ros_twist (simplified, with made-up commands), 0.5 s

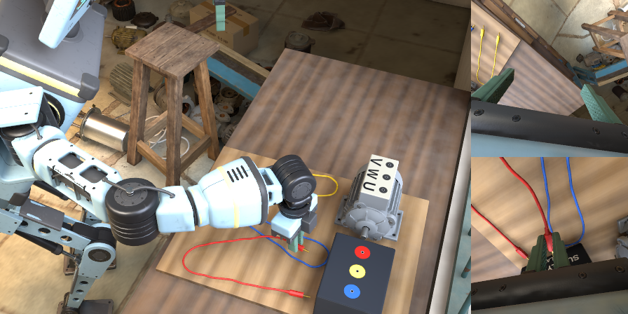R 639 -448 76, 9 -3 -100, 66 75 4, 11. L 517 67 345, 0 0 -100, 0 100 0, 110. Base. Camera 437 -1160 1096, 7 69 -72, 99 -10 0

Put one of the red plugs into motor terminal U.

right_twist: {linear: {x: 0.021, y: 0.033, z: 0.067}, angular: {x: 0.46, y: -0.69, z: -1.52}}
right_gripper: {position: 0.000}
left_twist: {linear: {x: 0.000, y: 0.000, z: 0.000}, angular: {x: 0.00, y: 0.00, z: 0.00}}
left_gripper: {position: 0.110}
cmd_vel: {linear: {x: 0.000, y: 0.000}, angular: {z: 0.000}}
